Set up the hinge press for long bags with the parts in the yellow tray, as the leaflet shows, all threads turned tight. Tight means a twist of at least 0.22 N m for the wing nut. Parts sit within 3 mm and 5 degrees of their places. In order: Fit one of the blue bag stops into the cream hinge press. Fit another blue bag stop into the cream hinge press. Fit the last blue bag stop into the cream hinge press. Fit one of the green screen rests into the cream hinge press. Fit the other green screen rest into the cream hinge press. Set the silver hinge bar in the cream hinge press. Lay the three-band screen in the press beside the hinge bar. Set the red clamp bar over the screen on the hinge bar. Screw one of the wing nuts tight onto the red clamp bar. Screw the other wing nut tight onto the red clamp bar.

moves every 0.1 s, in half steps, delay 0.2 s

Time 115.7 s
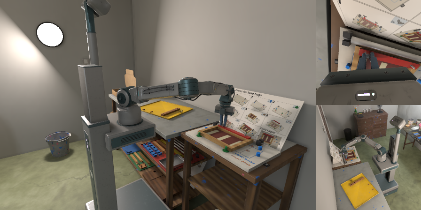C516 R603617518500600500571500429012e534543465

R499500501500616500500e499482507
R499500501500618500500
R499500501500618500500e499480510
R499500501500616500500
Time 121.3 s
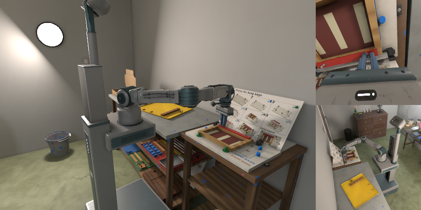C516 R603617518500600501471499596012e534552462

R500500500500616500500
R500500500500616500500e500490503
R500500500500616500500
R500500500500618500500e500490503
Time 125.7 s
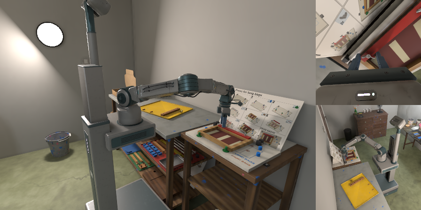C516 R603618518499600501493500400047e534540466

R500500500500384500500
R500500500500384500500e501516496
R500500500500384500500
R500500500499384499500e501514496
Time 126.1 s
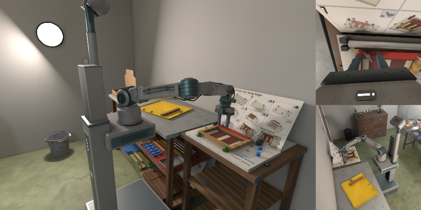C516 R603618517499600500569501428047e534544464

R500498500499386499500e503514497
R500500500500386500500e500516494
R500500500500384500500e501516496
R500500500500384500500
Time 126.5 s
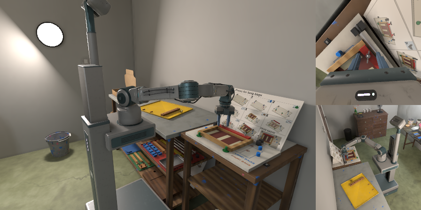C516 R603618518500600500600500503047e534547463

R500500500500386500500e500516494
R500500500500386500500
R500500500500384500500e500510497
R499500501500384500500e501512499
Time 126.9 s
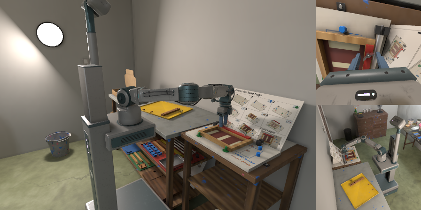C516 R603618518500600500565500576047e534550462

R499500501500384500500
R500500500500392500500e500512497
R500500500500432500500
R500500500500474500500
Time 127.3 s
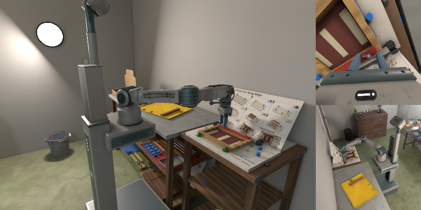C516 R603618518500600501488499599047e534552462

hold
hold
R500500500500506500460
R500500500500516500460
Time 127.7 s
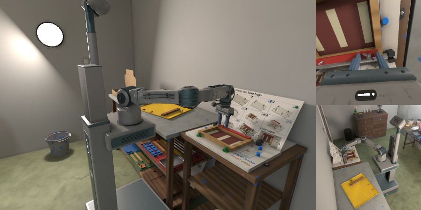C516 R603618518500600501458499591047e534553462

R500500500500542500461
R500500500500568500500e499498499
R500500500500588500500
R500500500500598500500e500490503
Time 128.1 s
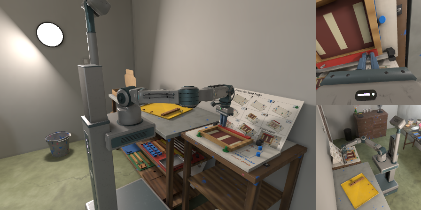C516 R603618518500600501471499596012e534552462

R500500500499602499500e500490503
R500500500500604500500
R500500500500604500500e500490503
R500500500500602500500
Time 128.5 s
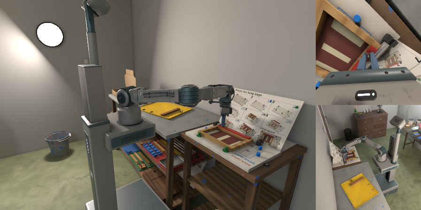C516 R603618518500600500538500593012e534551462

R500500500500602500500e500492503
R500500500500604500500
R499500499500604500500e502492504
R499500499500604500500
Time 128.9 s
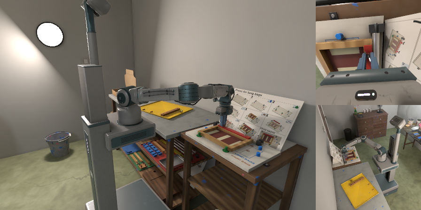C516 R603618518500600500590500543012e534549463

R499500499500604500500
R499500499500596500500e500486506
R499500499499562501500
R499500499499526501500
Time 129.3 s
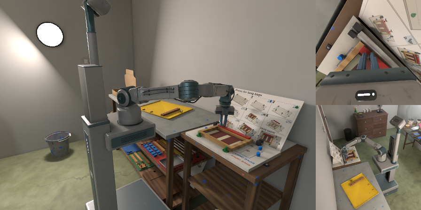C516 R603618518500600500595500470012e534546464

R499500499500508500500
hold
hold
R500500500500502500518
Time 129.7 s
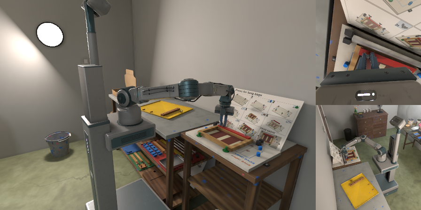C516 R603618518500600500584500446012e534545464

hold
hold
hold
R499496501
